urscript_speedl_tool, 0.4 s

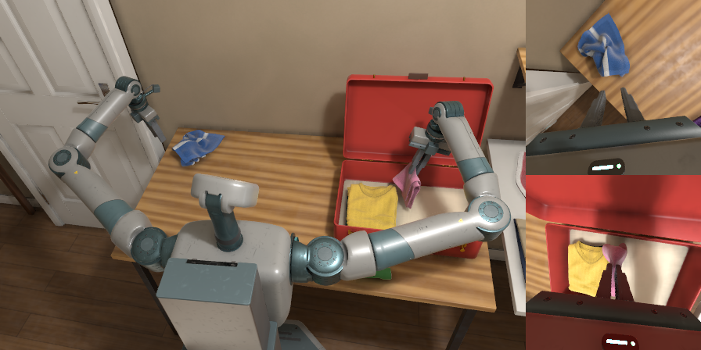R 388 1132 1059, -24 97 5, 94 25 -22, 8. L -538 1107 1328, 13 99 11, 67 0 -74, 36. Base. Camera 2050, -8 72 69, 99 11 0

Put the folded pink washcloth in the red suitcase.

speedl(in_tool([0.004, 0.031, 0.061, 0.04, 0.00, 0.00]), a=5) # right
rq_move(244) # right
speedl(in_tool([0.000, 0.000, 0.000, 0.00, 0.00, 0.00]), a=5) # left
rq_move(183) # left
set_base([0.000, 0.000, 0.000])
